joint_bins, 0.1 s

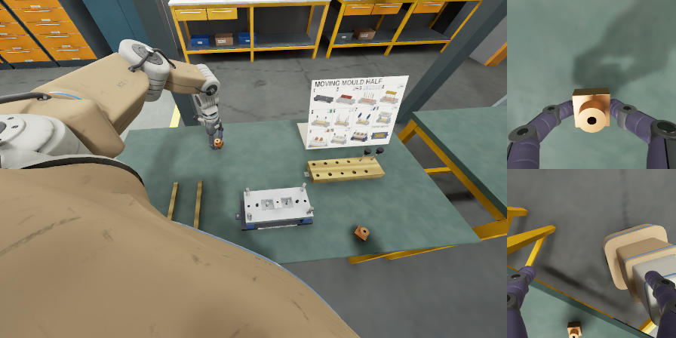R joints 112 71 -120 123 -78 1 -20, 288 -418 172, 0 0 -100, -94 34 0, 123, tips 0 -70 146, 0 69 147. L joints 84 43 -125 52 -55 18 -55, 432 499 44, 0 0 -100, 95 31 1, 31, tips 0 24 145, 0 -23 146. Torso joints 614. Base. Head 35 55. Camera 75 42 632, 47 33 -82, 58 -82 0

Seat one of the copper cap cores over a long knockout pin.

128 128 128 128 128 128 128 248 128 128 128 128 128 128 132 130 129 135 125 125 130 32 128 128 128 128 128 128 128 128 128 128 128 128
